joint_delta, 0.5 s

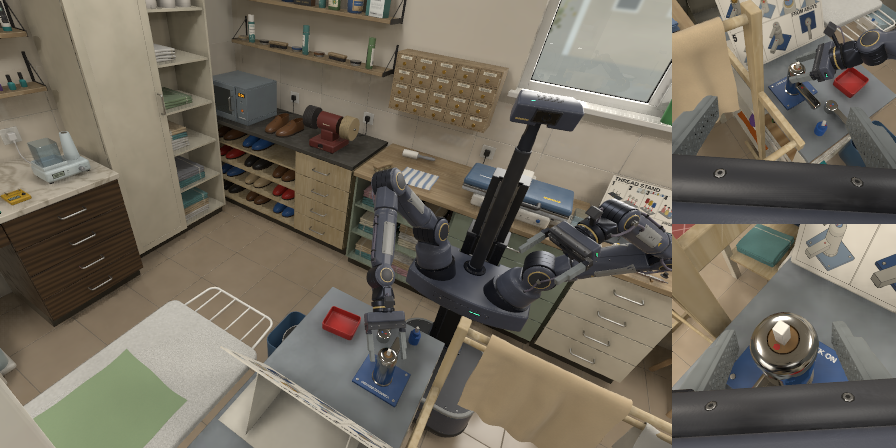R joints 14 37 19 96 30 11 103, 628 -122 113, 62 49 -61, 62 -78 0, 80. L joints -89 -31 -37 102 -40 60 -172, 391 139 428, 65 -54 -53, -64 -77 0, 110. Torso joints 477. Base. Camera 1275 -1 993, -73 -37 -58, -51 86 9

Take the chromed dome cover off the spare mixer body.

R498499497500500502502435
